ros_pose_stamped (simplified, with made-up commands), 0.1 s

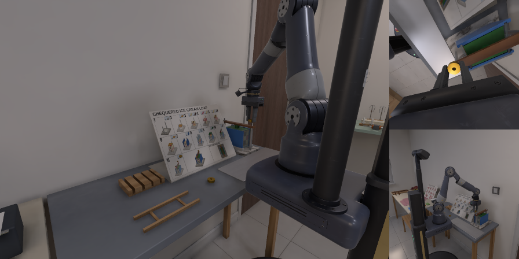R 410 -179 193, -1 0 -100, 100 -8 -1, 28. Base. Camera -186 622 385, 78 -57 -25, -59 -81 0
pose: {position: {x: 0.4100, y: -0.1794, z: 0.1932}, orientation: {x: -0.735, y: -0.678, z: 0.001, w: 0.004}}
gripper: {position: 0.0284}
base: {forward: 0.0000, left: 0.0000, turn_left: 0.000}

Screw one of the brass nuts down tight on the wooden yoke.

pose: {position: {x: 0.4127, y: -0.1839, z: 0.1928}, orientation: {x: -0.734, y: -0.679, z: 0.000, w: 0.004}}
gripper: {position: 0.0225}
base: {forward: 0.0001, left: 0.0000, turn_left: 0.000}
